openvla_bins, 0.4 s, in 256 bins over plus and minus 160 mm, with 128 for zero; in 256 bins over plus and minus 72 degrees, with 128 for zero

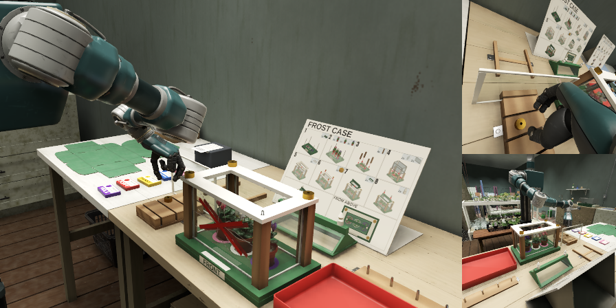R -195 68 1248, -1 95 31, 100 2 -2, 33, tips 15 23 124, 23 71 125, 6 72 125, -10 40 66, -21 39 59. Base. Camera 565, 1 -95 -30

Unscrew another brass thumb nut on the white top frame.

134 68 104 128 180 145 89 128 128 128 128 128 128 128 128 128 128 128 128 128 128 128 128 128 128
